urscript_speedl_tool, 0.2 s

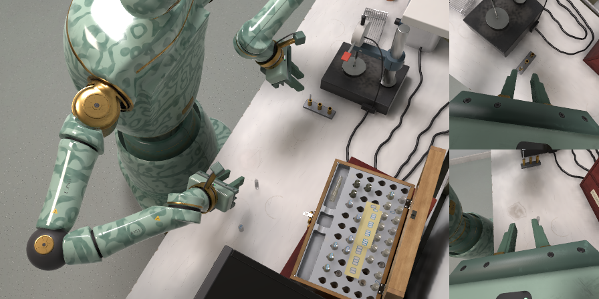R -99 1199 528, 45 65 61, 85 -9 -53, 31. L 78 1170 785, 54 84 -3, -5 0 -100, 28. Camera 1301, -9 89 45, 100 10 0

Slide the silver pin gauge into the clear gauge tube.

speedl(in_tool([-0.092, 0.054, 0.105, -0.29, 0.24, 0.58]), a=5) # right
rq_move(184) # right
speedl(in_tool([-0.019, -0.012, 0.058, 0.05, 0.12, -0.10]), a=5) # left
rq_move(190) # left
